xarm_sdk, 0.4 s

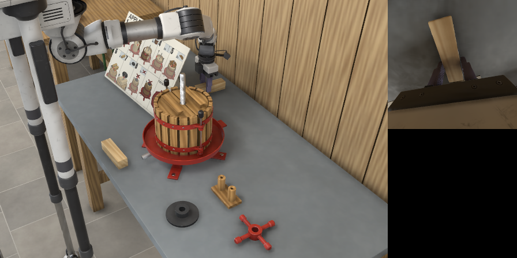R 797 104 28, -2 0 -100, -7 -100 0, 39. Base. Camera -100 -1236 1048, 42 67 -61, 85 -53 0
arm.set_servo_cartesian([797.1, 103.5, 28.2, -179.9, 0.9, -3.7])
arm.set_gripper_position(302)
base.move(0.0, 0.0, 0.0)

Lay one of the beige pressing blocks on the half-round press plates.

arm.set_servo_cartesian([797.0, 103.5, 34.2, -179.9, 0.9, -3.7])
arm.set_gripper_position(0)
base.move(0.0, -0.1, 0.0)
